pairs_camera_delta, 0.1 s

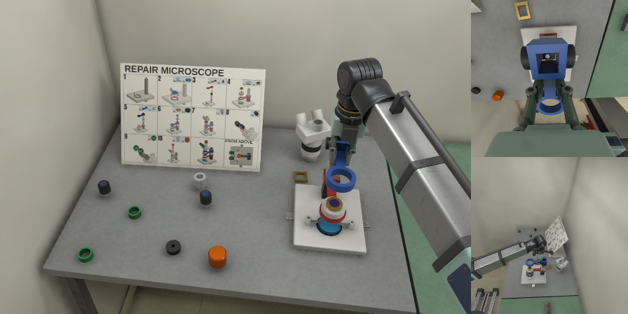R 253 1 1025, -1 73 68, 99 9 -9, 21. Base. Camera 891, 1 -74 -67

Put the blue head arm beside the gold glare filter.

position x=+0 y=+17 z=+15 grip=-21 | base forward=+0 left=+0 turn_left=+0.0
